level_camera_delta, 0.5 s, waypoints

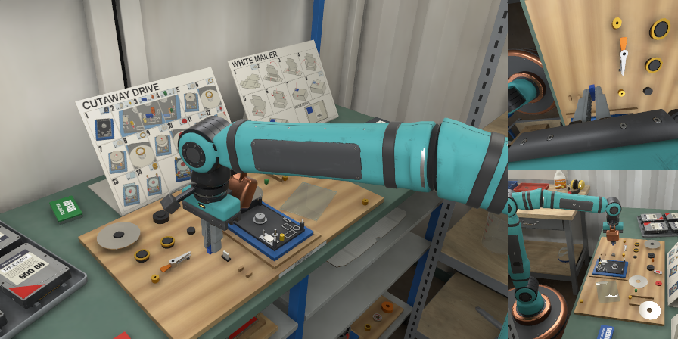R -77 562 662, 0 100 0, -78 0 63, 9. Base. Camera 647, 1 51 86, 100 -1 0

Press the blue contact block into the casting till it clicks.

R633495573500512500498
